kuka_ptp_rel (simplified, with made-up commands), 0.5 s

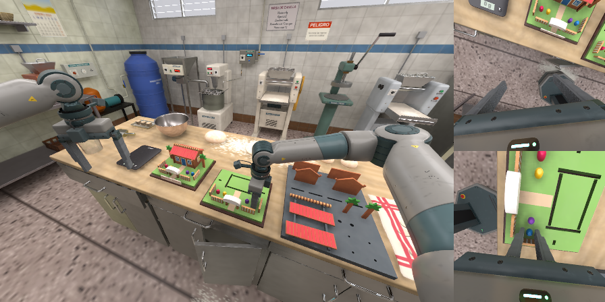R joints 93 38 -105 115 -94 77 15, 536 -162 42, 0 0 -100, 89 -46 0, 28. L joints 105 57 -89 102 -79 102 -133, 575 366 252, 0 0 -100, 0 -100 0, 128. Torso joints 753. Base. Camera 144 -7 596, 81 -7 -58, -9 -100 0

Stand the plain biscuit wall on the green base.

R: PTP_REL {A1 7.37, A2 3.16, A3 3.10, A4 -2.01, A5 8.72, A6 5.19, A7 -6.33}
L: PTP_REL {A1 0.22, A2 -0.11, A3 0.08, A4 -0.16, A5 0.17, A6 0.25, A7 0.00}
SET_torso({t1 -2.6})
